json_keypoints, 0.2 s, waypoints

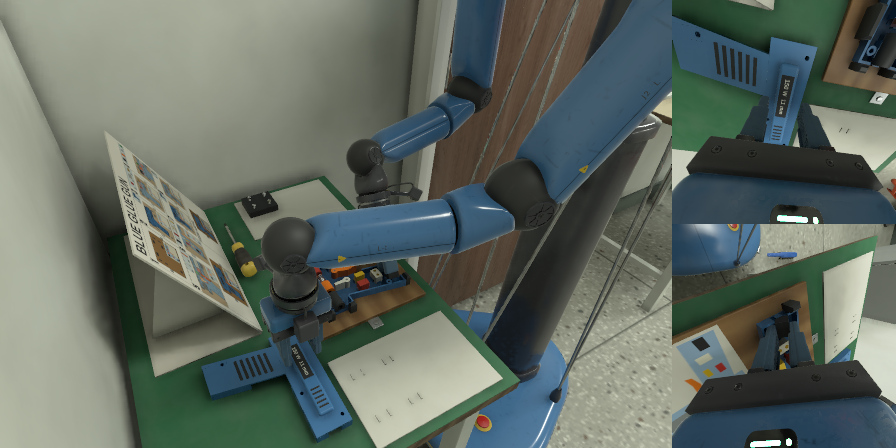R 336 -9 820, 1 57 -82, -5 82 57, 17. L 565 129 840, 0 0 -100, -99 -11 0, 42. Base. Camera 661 542 1432, -28 -73 -62, -93 37 -1
{"right": {"points": [335.0, -77.3, 918.8, 336.8, -24.4, 809.5, 335.0, 6.0, 830.4]}, "left": {"points": [565.0, 128.9, 960.5, 534.7, 125.2, 840.4, 596.0, 131.9, 840.5]}, "base": [0.0, 0.0, 0.000]}

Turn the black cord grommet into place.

{"right": {"points": [334.1, -76.9, 921.5, 335.8, -21.1, 814.3, 334.4, 3.4, 831.1]}, "base": [-0.1, 0.0, 0.000]}
